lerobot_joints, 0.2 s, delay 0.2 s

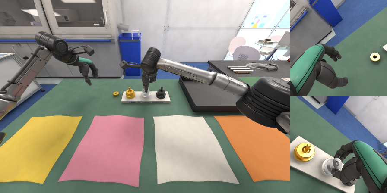R joints 98 21 -81 86 -129 81 -115, 631 -6 76, 0 0 -100, 100 -1 0, 26, tips 15 25 124, 24 67 125, 6 65 125, -10 43 56, -22 42 51. L joints 71 44 -33 92 48 -88 24, 642 282 124, 0 0 -100, -100 1 0, 56, tips 16 -11 125, 23 -82 125, 6 -83 126, -10 -40 66, -21 -39 59. Torso joints 166. Base. Head 0 28. Camera 190 0 395, 75 0 -66, 0 -100 0
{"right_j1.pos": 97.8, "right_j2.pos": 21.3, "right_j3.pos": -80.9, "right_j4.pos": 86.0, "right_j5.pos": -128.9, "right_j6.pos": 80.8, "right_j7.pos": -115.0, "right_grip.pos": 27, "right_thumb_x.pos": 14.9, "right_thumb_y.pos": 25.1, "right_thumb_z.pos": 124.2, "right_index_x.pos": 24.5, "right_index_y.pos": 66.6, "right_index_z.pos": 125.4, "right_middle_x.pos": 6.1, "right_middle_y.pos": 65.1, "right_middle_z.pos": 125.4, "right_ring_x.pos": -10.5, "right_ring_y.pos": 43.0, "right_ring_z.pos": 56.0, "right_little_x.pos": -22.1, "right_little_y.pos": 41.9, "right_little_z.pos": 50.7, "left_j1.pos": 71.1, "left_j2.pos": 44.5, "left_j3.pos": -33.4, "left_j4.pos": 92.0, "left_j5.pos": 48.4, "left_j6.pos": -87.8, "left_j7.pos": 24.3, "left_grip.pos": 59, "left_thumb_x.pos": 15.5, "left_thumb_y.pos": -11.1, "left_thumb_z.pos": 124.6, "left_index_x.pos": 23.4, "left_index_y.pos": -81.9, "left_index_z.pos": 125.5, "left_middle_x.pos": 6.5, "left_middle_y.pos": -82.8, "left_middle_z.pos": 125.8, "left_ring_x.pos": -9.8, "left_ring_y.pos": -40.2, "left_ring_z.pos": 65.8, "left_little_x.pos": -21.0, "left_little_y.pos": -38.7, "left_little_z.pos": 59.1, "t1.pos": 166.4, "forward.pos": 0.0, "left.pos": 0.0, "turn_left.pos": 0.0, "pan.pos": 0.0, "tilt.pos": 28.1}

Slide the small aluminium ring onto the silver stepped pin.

{"right_j1.pos": 97.0, "right_j2.pos": 21.3, "right_j3.pos": -81.4, "right_j4.pos": 85.9, "right_j5.pos": -129.6, "right_j6.pos": 79.9, "right_j7.pos": -114.5, "right_grip.pos": 12, "right_thumb_x.pos": 17.2, "right_thumb_y.pos": 43.1, "right_thumb_z.pos": 119.2, "right_index_x.pos": 22.8, "right_index_y.pos": 56.3, "right_index_z.pos": 122.6, "right_middle_x.pos": 5.9, "right_middle_y.pos": 57.5, "right_middle_z.pos": 122.9, "right_ring_x.pos": -10.7, "right_ring_y.pos": 43.2, "right_ring_z.pos": 55.9, "right_little_x.pos": -21.7, "right_little_y.pos": 41.9, "right_little_z.pos": 50.6, "left_j1.pos": 71.1, "left_j2.pos": 44.4, "left_j3.pos": -33.4, "left_j4.pos": 91.9, "left_j5.pos": 48.4, "left_j6.pos": -87.8, "left_j7.pos": 24.3, "left_grip.pos": 59, "left_thumb_x.pos": 15.5, "left_thumb_y.pos": -10.6, "left_thumb_z.pos": 124.6, "left_index_x.pos": 23.4, "left_index_y.pos": -82.1, "left_index_z.pos": 125.5, "left_middle_x.pos": 6.5, "left_middle_y.pos": -83.0, "left_middle_z.pos": 125.8, "left_ring_x.pos": -9.8, "left_ring_y.pos": -40.3, "left_ring_z.pos": 65.4, "left_little_x.pos": -20.7, "left_little_y.pos": -38.7, "left_little_z.pos": 59.2, "t1.pos": 166.4, "forward.pos": 0.0, "left.pos": 0.2, "turn_left.pos": 0.0, "pan.pos": 0.0, "tilt.pos": 28.1}
